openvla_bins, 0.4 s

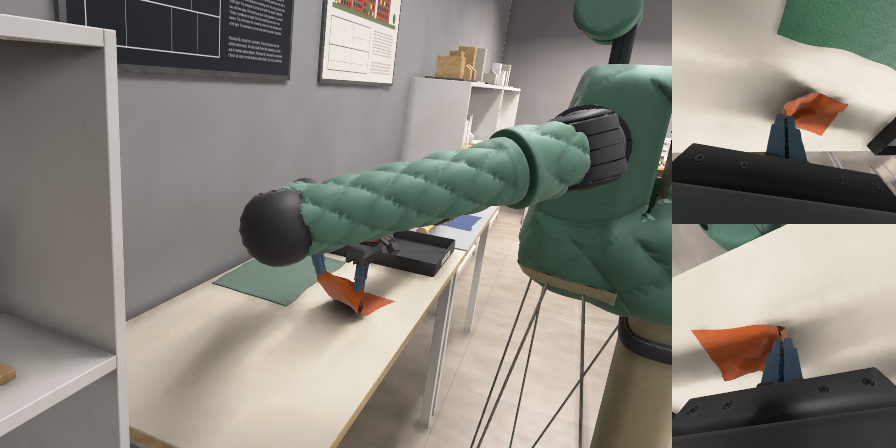R 60 159 1320, -14 95 29, -51 19 -84, 3. L -41 117 1341, 17 90 41, 39 -44 81, 2. Base. Camera 618, 8 -96 -28

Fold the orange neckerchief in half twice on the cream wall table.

140 75 131 129 122 126 11 142 74 134 111 125 136 0 128 128 128
